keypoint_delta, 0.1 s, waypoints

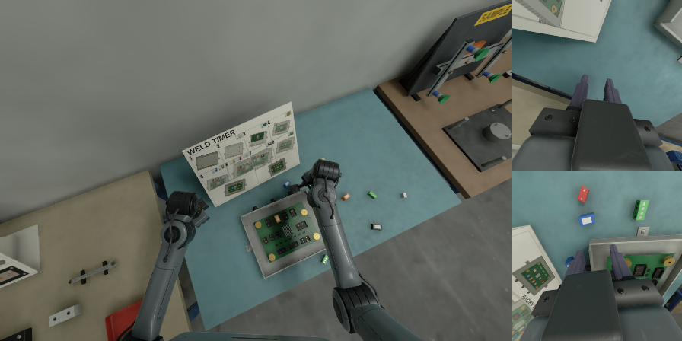R 213 796 224, 0 100 0, 51 0 -86, 48. L -203 778 121, 0 100 0, 65 0 -76, 32. Base. Camera 1714, 0 93 36, 100 0 0

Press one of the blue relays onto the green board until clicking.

R518503515503499502497500499 L500500500501500499501500499 B500500500
